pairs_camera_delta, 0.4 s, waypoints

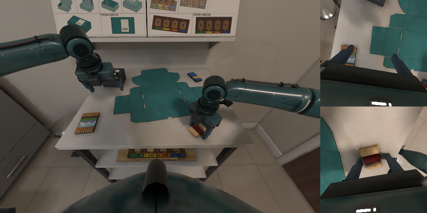R 161 97 495, 1 72 69, 50 60 -63, 68. L -223 -76 493, -4 43 90, 99 -7 8, 110. Base. Head -1 44. Camera 429, 0 -71 -70

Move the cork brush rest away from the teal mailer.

R: position x=+0 y=-1 z=-2 rotation rx=+0.1 ry=+0.2 rz=-0.2 grip=-9 | L: position x=+0 y=+0 z=-1 | base forward=+0 left=+0 turn_left=+0.0
